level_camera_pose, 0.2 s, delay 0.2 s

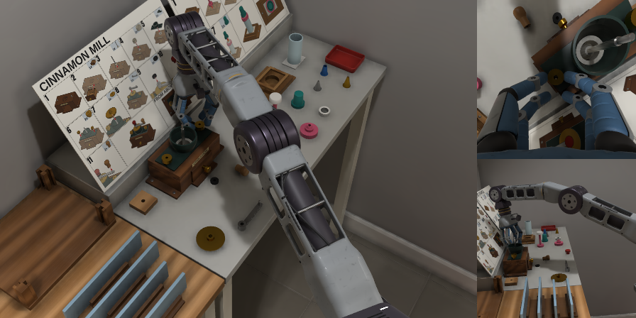R -100 1104 1099, 8 98 -19, -93 0 -37, 23, tips 18 -20 146, 18 19 147, -18 17 146, -18 -17 146. Camera 1194, 0 75 66, 100 -1 0
R475776525508598481407500463023t500500500i500500500m500500500r500500500

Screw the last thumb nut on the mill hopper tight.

R478776525494598480404500529004t500517493i500475489m500477489r500523490
